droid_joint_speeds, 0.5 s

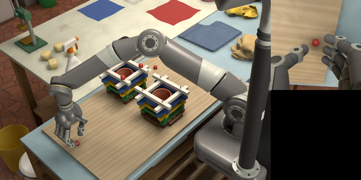R joints -11 60 41 70 -60 75 -58, 631 377 72, 0 0 -100, -3 100 0, 33, tips 0 -30 175, 30 27 178, 0 27 178, -30 27 178. Torso joints 746. Base. Camera -416 905 1244, 58 -50 -64, -70 -71 -9

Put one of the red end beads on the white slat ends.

[-0.01, 0.08, -0.03, 0.00, -0.01, -0.10, 0.05, 0.78, 0.000, 0.000, 0.000, 0.000, 0.000, 0.000, 0.000, 0.000, 0.000, 0.000, 0.000, 0.000, 0.000, 0.000, 0.000, 0.000]
